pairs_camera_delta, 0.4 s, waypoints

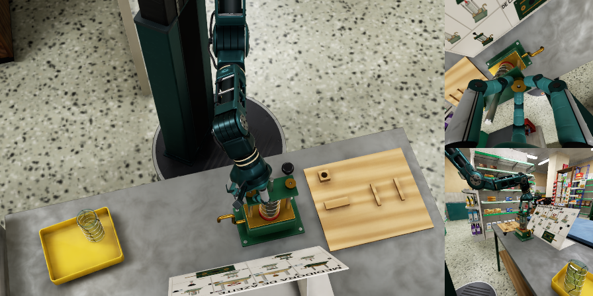R 71 110 1585, 3 47 88, -64 -66 38, 21, tips 0 -19 151, 16 9 151, -16 9 151. Base. Camera 1668, -4 -48 -88

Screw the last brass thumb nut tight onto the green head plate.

position x=+1 y=+1 z=-1 rotation rx=+0.4 ry=+13.0 rz=+23.5 grip=-15 thumb thumb_x=+0 thumb_y=+10 thumb_z=-5 index index_x=-16 index_y=-9 index_z=-9 middle middle_x=+16 middle_y=-9 middle_z=-9 | base forward=+0 left=+0 turn_left=+0.0
